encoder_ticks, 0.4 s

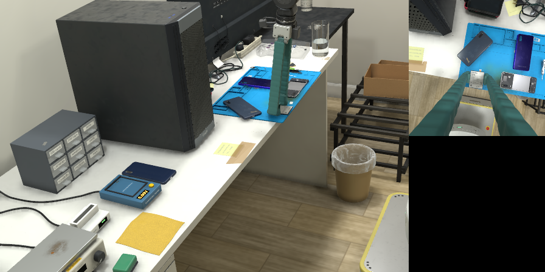R joints -5 5 117 0 50 1, 677 52 29, 13 1 -99, 7 -100 0, 57. Torso joints 97. Camera -44 1710 922, 47 -74 -48, -87 -48 -11
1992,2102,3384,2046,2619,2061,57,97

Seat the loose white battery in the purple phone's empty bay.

1993,2098,3379,2046,2626,2059,50,97
